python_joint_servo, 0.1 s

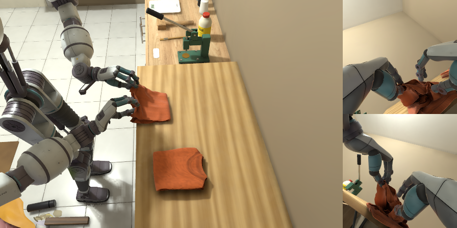R joints -9 36 -50 110 -128 -48 136, 375 -29 60, 88 35 -32, 29 15 95, 27, tips 21 36 153, 30 82 154, 6 84 154. L joints 10 50 -74 121 -94 -63 113, 380 67 93, 84 -25 -48, -45 14 -88, 0, tips 22 -52 151, 29 -71 154, 6 -70 153. Torso joints 568. Base. Camera 495 -731 922, 4 60 -80, 100 -7 0
right.servo_j([-0.157, 0.635, -0.867, 1.911, -2.228, -0.845, 2.373])
right.gripper.move(0.027)
right.move_thumb(0.021, 0.036, 0.153)
right.move_index(0.030, 0.082, 0.154)
right.move_middle(0.006, 0.084, 0.154)
left.servo_j([0.173, 0.874, -1.298, 2.115, -1.632, -1.098, 1.978])
left.gripper.move(0.000)
left.move_thumb(0.022, -0.052, 0.151)
left.move_index(0.029, -0.071, 0.154)
left.move_middle(0.006, -0.070, 0.153)
torso.move(0.568)
base.move(0.000, 0.000, 0.000)

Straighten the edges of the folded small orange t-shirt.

right.servo_j([-0.160, 0.647, -0.861, 1.922, -2.221, -0.844, 2.374])
right.move_thumb(0.021, 0.035, 0.153)
right.move_index(0.030, 0.081, 0.154)
left.move_thumb(0.025, -0.075, 0.141)
left.move_index(0.029, -0.051, 0.146)
left.move_middle(0.006, -0.064, 0.151)
